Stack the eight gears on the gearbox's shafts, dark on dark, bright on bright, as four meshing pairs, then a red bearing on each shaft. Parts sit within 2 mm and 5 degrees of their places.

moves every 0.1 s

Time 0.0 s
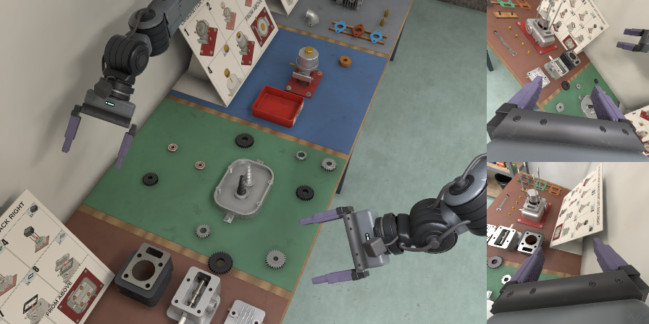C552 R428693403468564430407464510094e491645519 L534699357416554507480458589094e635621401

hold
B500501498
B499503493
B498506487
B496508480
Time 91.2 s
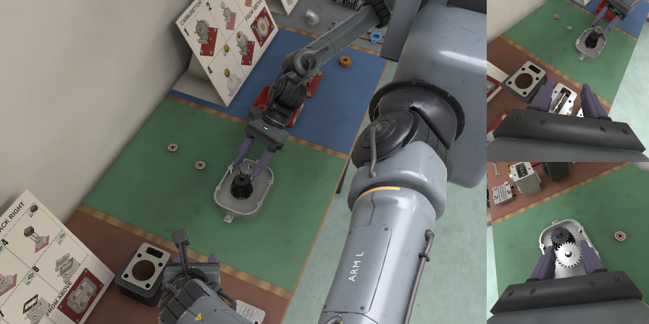C552 R506748441454570445423500564049e595685528 L481723364499570571600500502052e524623275

hold
R500501501
hold
hold
R500500500
hold
hold
hold
R500500500500500500510
R500500500500500500508
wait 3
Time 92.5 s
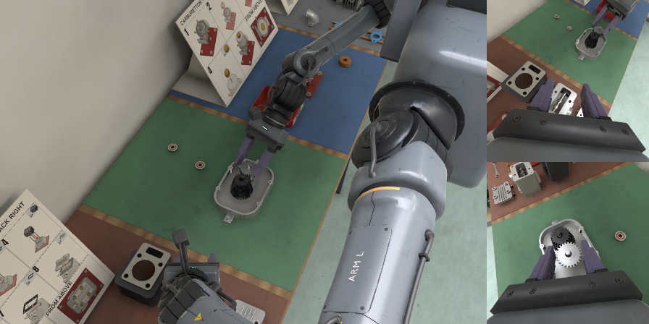C552 R506748441454570445423500564057e595685528 L481723364499570571600500502052e524623275

hold
hold
hold
R499489501
R495478504500502500500
R480477513499505500500
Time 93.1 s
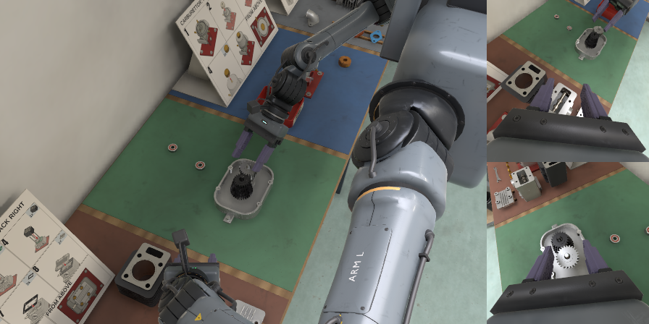C552 R504742442453570446425500566057e594683529 L481723364499570571600500502052e524623275

R466483521499507501500
R458492526499509501500
R456502527499509501484
R456509527500509501500
R457512527500509501500
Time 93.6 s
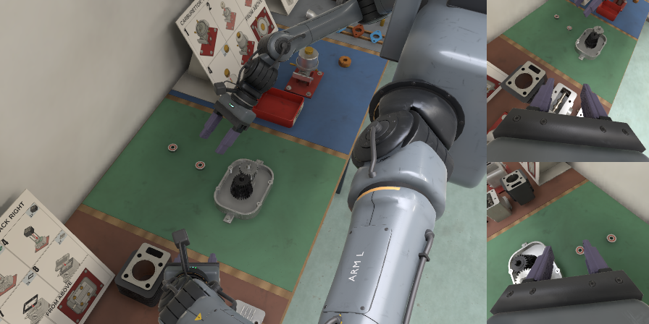C552 R481742456443568454437500577057e585682527 L481723364499570571600500502052e524623275

R458515527499510501500
R458517527499510501500
R459519526500509501500
R461520525500509501500
R468518521500508501500
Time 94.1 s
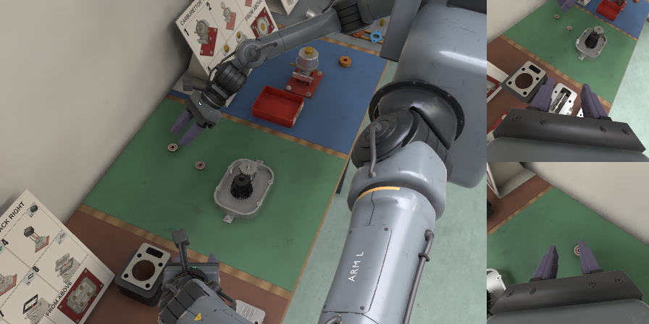C552 R460751468436567462450500586041e573685519 L481723364499570571600500502052e524623275

R477515515500506501500
R487511509500504500500
R493507505500503500500
hold
hold
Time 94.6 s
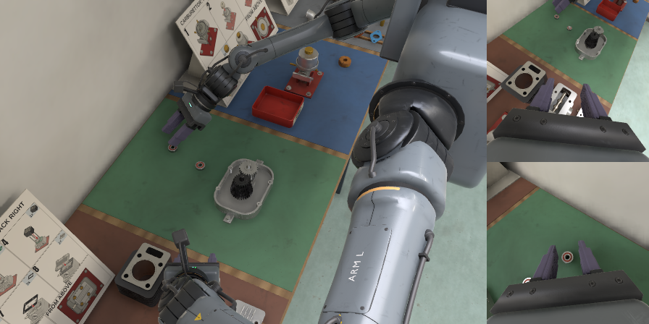C552 R452756473433566467456501590041e568686515 L481723364499570571600500502052e524623275

R500500500
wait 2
R500504497
R500507494
R501509495
R501509499
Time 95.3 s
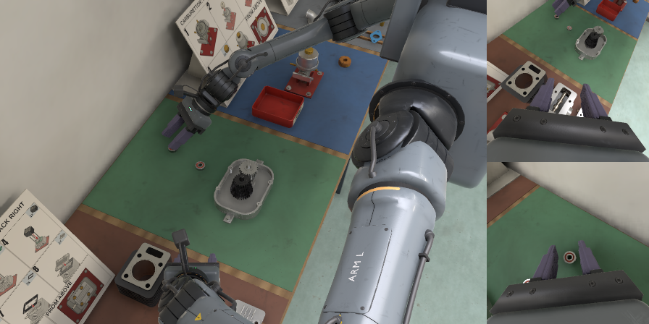C552 R452759471433566467456500590041e568687513 L481723364499570571600500502052e524623275

R500511500
R500512500
R500510499
R500507500
R500503500
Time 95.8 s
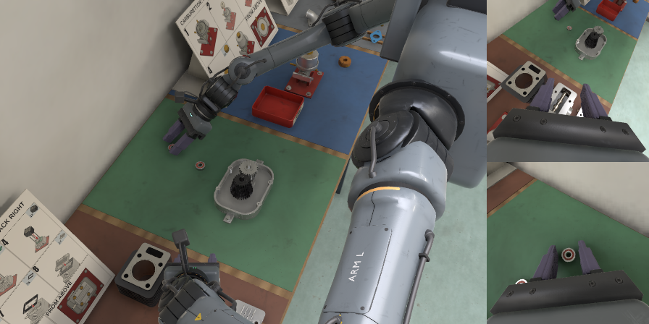C552 R452764471433566467456500590041e567688511 L481723364499570571600500502052e524623275

hold
R500500500500500500475
hold
R500500500
hold
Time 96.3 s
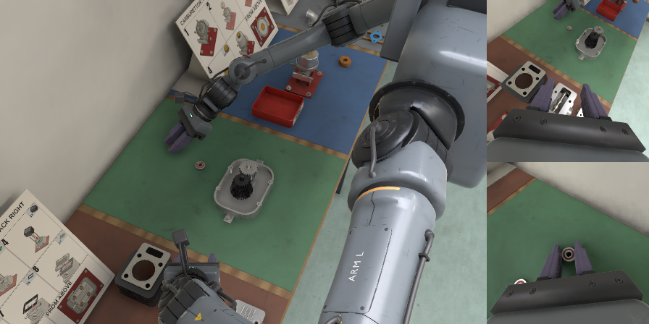C552 R453764471433566467456500590026e567688511 L481723364499570571600500502052e524623275

hold
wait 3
R503489498
R507478494500499500500
R518475485500496500500
R529476475500493500500
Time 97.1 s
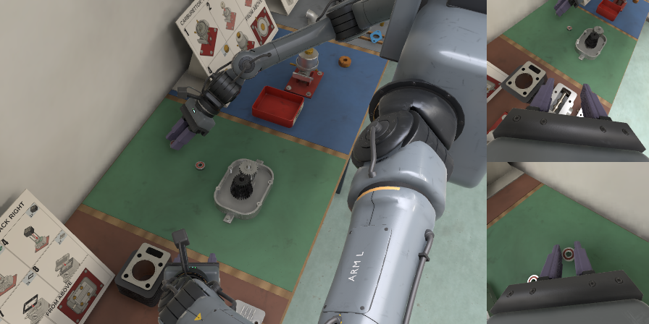C552 R456756468434566465454500589026e571687515 L481723364499570571600500502052e524623275

R536478469500491500500e524500514
R537479468500491500500
R537482468500491500500
R536483468500491500500
R538485467499490500500
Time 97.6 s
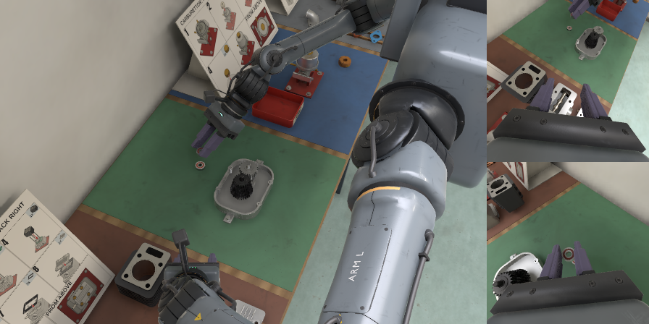C552 R477746451440567455440500580026e582686523 L481723364499570571600500502052e524623275

R538486467499491500500
R538488468500491500500
R537489468500491500500
R531493473500493500500
R524498479500495500500
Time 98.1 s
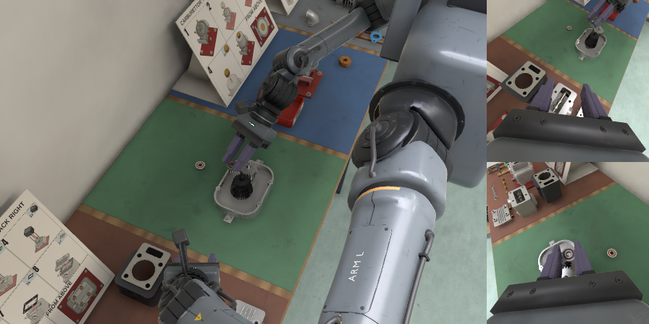C552 R496739436447566447429500570026e589686525 L481723364499570571600500502052e524623275

R515502487500496500500
R507503494
R502502498499499500500
hold
hold
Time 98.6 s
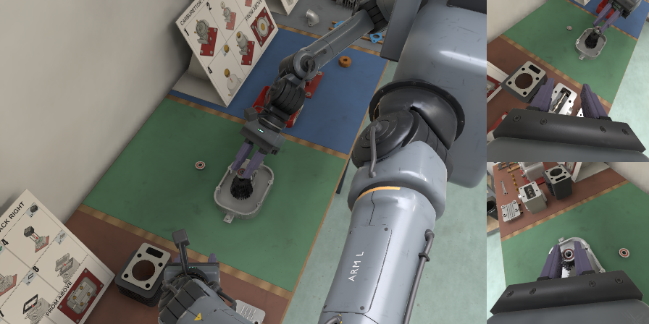C552 R502740431450566444425500567026e590687525 L481723364499570571600500502052e524623275

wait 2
R501503500
R501505500
R501506500
R500506500
R500506500
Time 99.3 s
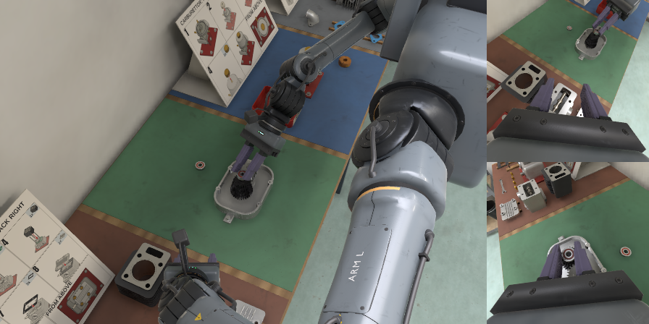C552 R502742431450566444425500567026e591687524 L481723364499570571600500502052e524623275

R500507500
R501507501
R501505501
R501503501
hold
